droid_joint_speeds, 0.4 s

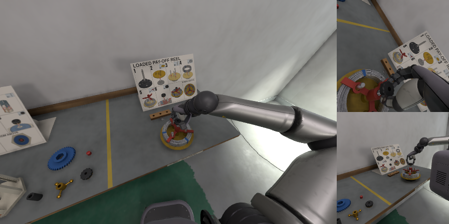R joints 123 63 69 128 85 58 -141, 442 -93 148, 0 0 -100, 87 50 0, 26, tips 12 20 104, 20 58 105, 5 58 105, -8 36 46. Torso joints 718. Base. Head -7 47. Camera 130 -11 551, 68 -8 -73, -12 -99 0

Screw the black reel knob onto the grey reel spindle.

[-0.02, 0.01, -0.02, 0.00, -0.03, -0.02, 0.00, 0.87, 0.000, 0.000, 0.000, 0.000, 0.000, 0.000, 0.000, 0.000, 0.000, 0.000, 0.000, 0.000, 0.000, 0.000, 0.000, 0.000, 0.00, 0.00]
